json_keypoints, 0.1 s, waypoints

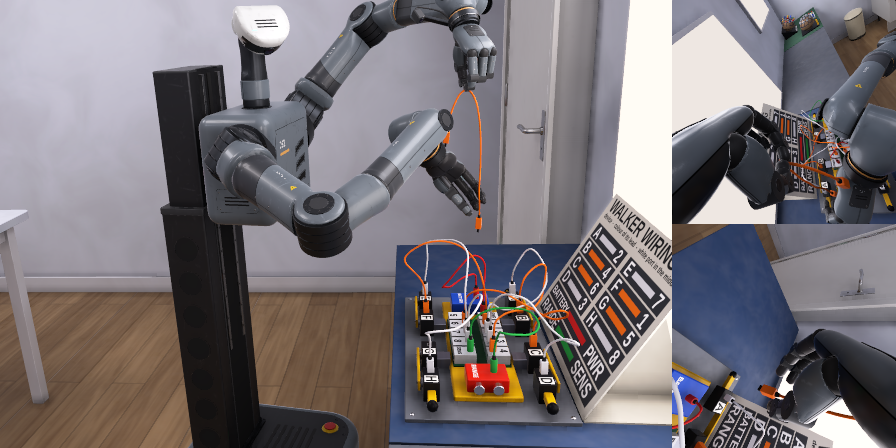R 530 -15 231, 61 -21 -77, 11 98 -17, 31, tips 17 23 124, 26 70 124, 6 71 124, -15 71 121. L 529 -18 483, 0 0 -100, -52 85 1, 0, tips 18 -38 108, 24 -50 109, 6 -45 63, -14 -43 56. Base. Camera 609 -1358 623, -26 92 -30, 97 26 -5
{"right": {"points": [457.1, 9.9, 323.5, 527.0, -39.6, 235.7, 532.8, 10.0, 227.0], "thumb": [16.9, 23.3, 123.8], "index": [25.7, 70.5, 124.3], "middle": [5.6, 70.5, 124.4], "ring": [-14.7, 71.0, 121.2]}, "left": {"points": [529.3, -18.5, 602.6, 523.7, -9.5, 482.7, 534.1, -26.5, 482.6], "thumb": [17.7, -37.9, 107.7], "index": [24.1, -49.7, 109.2], "middle": [5.6, -45.0, 63.3], "ring": [-13.6, -42.8, 56.1]}, "base": [0.0, 0.0, 0.000]}

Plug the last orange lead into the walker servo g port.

{"right": {"points": [480.8, 11.1, 300.5, 544.7, -44.5, 211.7, 555.0, 4.9, 203.0], "thumb": [16.9, 23.9, 123.7], "index": [26.1, 70.3, 124.3], "middle": [5.6, 71.2, 124.4], "ring": [-14.4, 70.2, 121.2]}, "left": {"points": [529.4, -18.3, 602.5, 523.7, -9.1, 482.6, 534.3, -26.6, 482.5], "thumb": [18.8, -48.7, 101.7], "index": [23.2, -39.6, 101.2], "middle": [5.6, -45.0, 63.2], "ring": [-13.4, -42.4, 56.2]}, "base": [0.0, -0.1, 0.000]}
